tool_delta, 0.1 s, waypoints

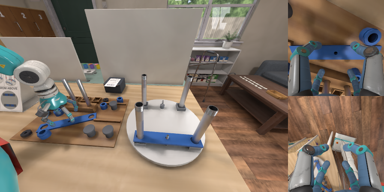R 459 -17 -110, 0 100 0, -88 0 -48, 46, tips 0 -30 123, 30 0 123, 0 30 123, -30 0 123. L -366 340 308, -1 100 2, -44 1 -90, 85, tips 0 50 124, 49 0 123, 0 -49 123, -49 0 123. Base. Head 32 36. Camera 1175, 0 59 81, 100 0 0

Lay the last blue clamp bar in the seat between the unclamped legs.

R499500500500500501499t500500500i500500500m500500500r500500500 L499499511500500500501t500500500i500500500m500500500r500500500 B500500500 E499500
